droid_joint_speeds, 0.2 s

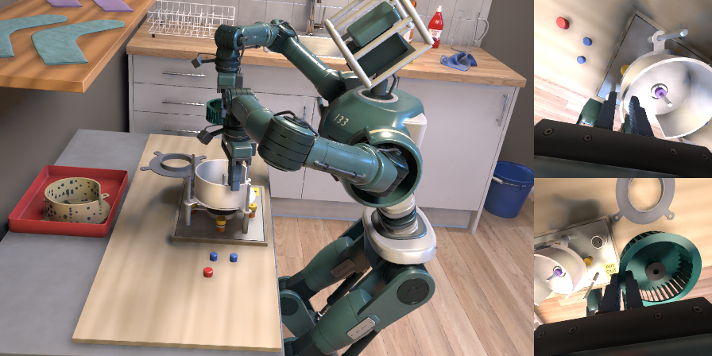R joints 122 43 -98 107 -64 97 -116, 402 -170 237, -1 0 -100, 0 -100 0, 9. L joints 118 36 -104 117 -68 83 -88, 367 105 161, 0 -1 -100, 26 -97 1, 21. Torso joints 304. Base. Camera 389 1326 800, -7 -89 -45, -99 3 9

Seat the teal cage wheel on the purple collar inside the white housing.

[-0.06, -0.59, 0.13, -0.20, 0.09, -0.10, 0.38, 1.00, 0.10, 0.22, 0.13, -0.13, 0.17, 0.30, -0.40, 0.67, 0.000, 0.000, 0.000, 0.00]
